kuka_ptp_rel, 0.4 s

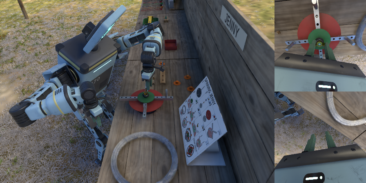R joints 138 69 -95 122 -75 99 -22, 402 -327 1046, 0 0 -100, 97 -25 0, 34. L joints 141 25 -105 103 112 -81 85, 466 82 1032, 0 -2 -100, 21 -98 2, 30. Torso joints 413. Base. Camera 1047 -766 1811, -49 61 -62, 82 57 -8

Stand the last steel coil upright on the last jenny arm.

R: PTP_REL {A1 0.08, A2 -0.03, A3 0.05, A4 -0.02, A5 0.06, A6 0.06, A7 0.02}
L: PTP_REL {A1 2.72, A2 18.73, A3 -2.97, A4 14.83, A5 -3.34, A6 -1.38, A7 -6.16}
